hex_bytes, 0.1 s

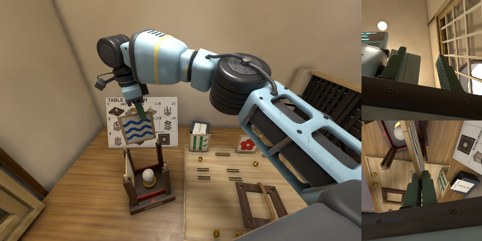R -135 257 401, 15 99 4, -32 1 95, 4. L -284 405 -73, -19 -88 44, -96 7 -26, 52. Base. Camera 1455, 0 57 82, 100 0 0

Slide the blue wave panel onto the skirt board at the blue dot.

7F080D8507F485680DFFF80080080080080080087F800800800
